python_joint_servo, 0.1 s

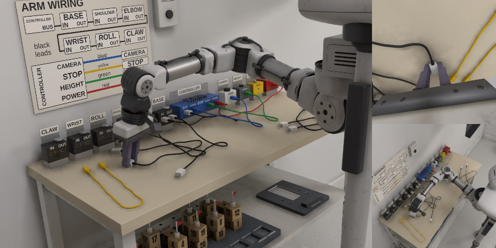R joints 14 104 -90 106 90 -83 76, 663 325 14, 23 7 -97, -28 96 0, 20. Torso joints 437. Base. Camera -255 920 460, 72 -63 -31, -67 -74 -6
arm.servo_j([0.245, 1.815, -1.565, 1.846, 1.577, -1.451, 1.330])
arm.gripper.move(0.020)
torso.move(0.437)
base.move(0.000, 0.000, 0.000)

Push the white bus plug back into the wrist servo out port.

arm.servo_j([0.244, 1.815, -1.567, 1.845, 1.577, -1.451, 1.329])
arm.gripper.move(0.000)
